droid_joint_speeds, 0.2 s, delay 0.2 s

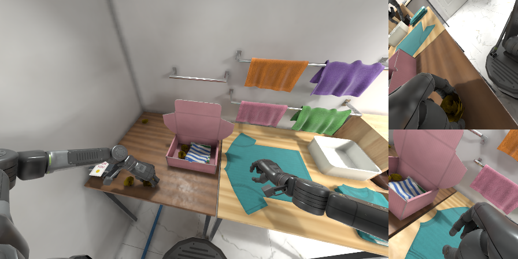R joints 55 70 -86 130 10 -43 82, 403 -196 903, 21 22 -95, 95 19 26, 8, tips 15 30 124, 15 64 125, 7 44 74, -10 40 66, -22 39 59. L joints 72 63 -111 92 127 -41 -94, 361 283 776, 4 0 -100, 6 100 0, 31, tips 15 -25 124, 24 -71 125, 7 -70 125, -10 -41 60, -21 -40 54. Torso joints 338. Base. Head 8 42. Camera 80 12 1435, 72 10 -68, 14 -99 0

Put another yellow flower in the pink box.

[0.00, 0.00, 0.00, 0.00, 0.00, 0.00, 0.00, 0.91, 0.000, 0.000, 0.000, 0.000, 0.000, 0.000, 0.000, 0.000, 0.000, 0.000, 0.000, 0.000, 0.000, 0.000, 0.000, 0.17, 0.11, 0.01, 0.16, -0.09, -0.12, 0.18, 0.68, -0.004, 0.006, 0.000, 0.000, 0.000, 0.000, 0.000, 0.000, 0.000, -0.001, -0.001, 0.006, -0.001, 0.000, 0.005, 0.001, 0.000, 0.000, 0.00, 0.00, 0.00]
